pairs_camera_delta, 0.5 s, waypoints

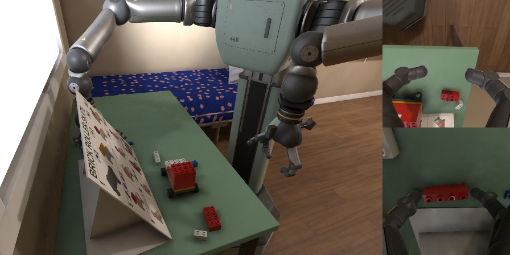R -359 67 856, 5 90 44, 84 -28 46, 72, tips 0 -46 145, 23 101 131, 0 43 146, -23 100 132. L 236 105 634, -4 86 51, 32 49 -81, 50, tips 0 35 130, 23 -102 129, 0 -33 132, -23 -102 129. Base. Camera 530, 5 -86 -50

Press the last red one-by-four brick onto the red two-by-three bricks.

R: position x=+0 y=+0 z=+0 grip=-27 thumb thumb_x=+0 thumb_y=+18 thumb_z=-2 index index_x=+0 index_y=+1 index_z=-1 middle middle_x=+0 middle_y=-26 middle_z=-4 ring ring_x=+0 ring_y=+1 ring_z=-1 | L: position x=+0 y=+0 z=+0 grip=-1 thumb thumb_x=+0 thumb_y=+0 thumb_z=+0 index index_x=+0 index_y=+1 index_z=+1 middle middle_x=+0 middle_y=+0 middle_z=+0 ring ring_x=+0 ring_y=+0 ring_z=+0 | base forward=+0 left=+0 turn_left=+0.0
